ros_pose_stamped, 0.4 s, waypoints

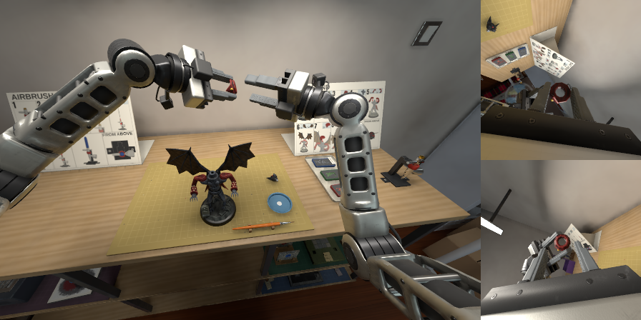R 536 -31 332, 49 87 5, 50 -23 -83, 52. L 558 29 330, 58 -73 -35, 67 20 71, 38. Base. Head 0 40. Camera 125 0 454, 76 0 -64, 0 -100 0
right_pose: {position: {x: 0.5363, y: -0.0311, z: 0.3322}, orientation: {x: -0.687, y: -0.024, z: -0.378, w: 0.620}}
right_gripper: {position: 0.0520}
left_pose: {position: {x: 0.5580, y: 0.0294, z: 0.3305}, orientation: {x: 0.633, y: 0.523, z: -0.010, w: 0.571}}
left_gripper: {position: 0.0384}
base: {forward: 0.0000, left: 0.0000, turn_left: 0.000}
head: {pan: 0.001, tilt: 0.701}

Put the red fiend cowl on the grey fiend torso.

right_pose: {position: {x: 0.5588, y: 0.0106, z: 0.3340}, orientation: {x: -0.683, y: -0.027, z: -0.372, w: 0.628}}
left_pose: {position: {x: 0.5581, y: 0.0297, z: 0.3305}, orientation: {x: 0.633, y: 0.523, z: -0.010, w: 0.571}}
left_gripper: {position: 0.0008}
